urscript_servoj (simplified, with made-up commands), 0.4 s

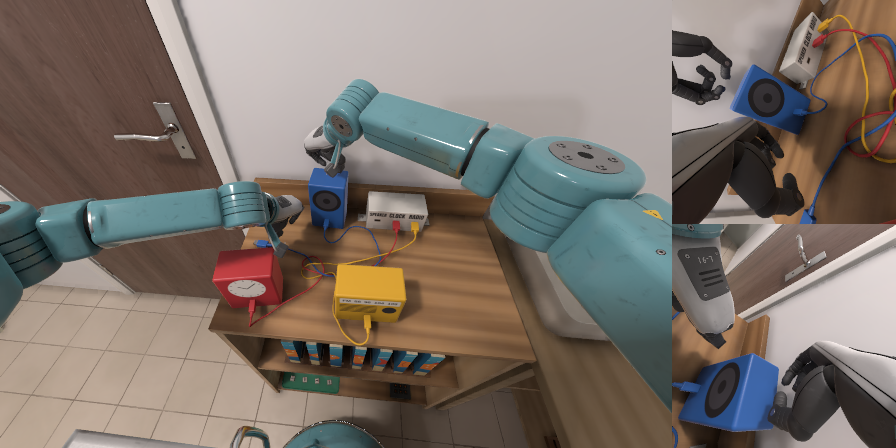R joints 93 -4 -89 51 64 -51 -1, 657 72 168, 31 -21 -93, 55 83 -1, 4, tips 18 33 107, 18 61 108, 6 43 74. L joints 75 43 -87 106 32 -63 44, 548 171 58, 15 23 -96, -89 46 -2, 15, tips 17 -25 106, 17 -68 108, 6 -43 74. Torso joints 291. Base. Head 6 49. Camera 152 8 543, 66 7 -75, 10 -100 0
right: servoj([1.6305, -0.0629, -1.5501, 0.8947, 1.1229, -0.8938, -0.0206])
right: rq_move(243)
right: set_thumb([0.018, 0.033, 0.107])
right: set_index([0.018, 0.061, 0.108])
right: set_middle([0.006, 0.043, 0.074])
left: servoj([1.3045, 0.7446, -1.5263, 1.8566, 0.5528, -1.0941, 0.7694])
left: rq_move(214)
left: set_thumb([0.017, -0.025, 0.106])
left: set_index([0.017, -0.068, 0.108])
left: set_middle([0.006, -0.043, 0.074])
set_torso([0.291])
set_base([0.000, 0.000, 0.0000])
set_head([0.0988, 0.8506])

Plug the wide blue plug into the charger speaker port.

right: rq_move(244)
right: set_middle([0.006, 0.044, 0.075])
left: servoj([1.2611, 0.6899, -1.5049, 1.8493, 0.4414, -1.3739, 0.9979])
left: set_index([0.017, -0.067, 0.108])
set_base([0.000, 0.000, 0.0001])
set_head([0.0965, 0.8504])
